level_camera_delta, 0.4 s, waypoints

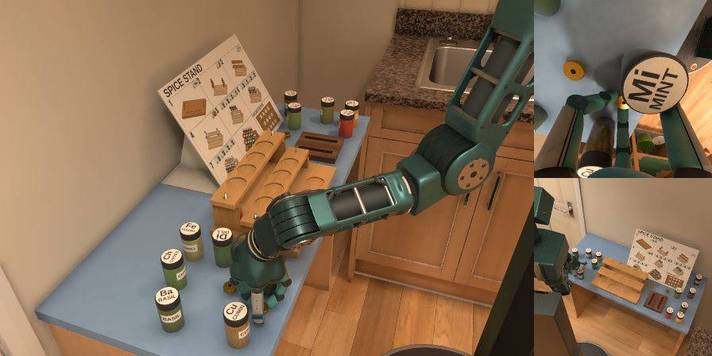R -30 664 545, 0 100 0, 84 0 -55, 22, tips 0 -18 153, 17 10 153, -17 10 153. Base. Camera 680, -2 57 82, 100 3 0

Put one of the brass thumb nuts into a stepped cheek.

R500459501500500500483t500508496i488493494m512493494 B500500500
